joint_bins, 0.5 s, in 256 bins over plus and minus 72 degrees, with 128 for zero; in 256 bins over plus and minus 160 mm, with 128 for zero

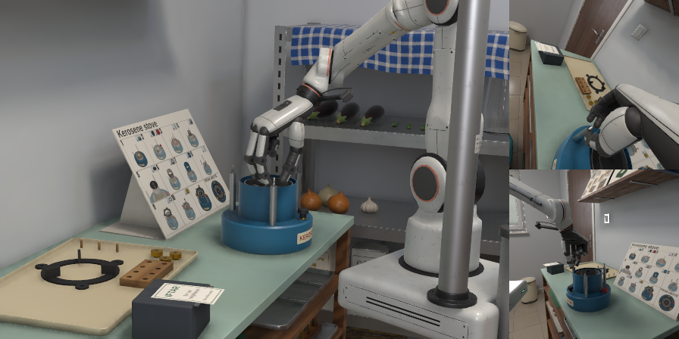R joints 13 -4 123 25 73 -123, 477 54 184, 2 4 -100, 39 92 5, 21, tips 21 47 176, 34 90 178, 9 87 178, -14 57 94, -31 56 84. Torso joints 457. Base. Camera -789 1433 607, 68 -70 -21, -72 -70 2

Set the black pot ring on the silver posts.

110 134 116 130 119 150 27 129 130 128 128 125 128 128 127 128 128 128 128 128 128 128 128 128 128 128
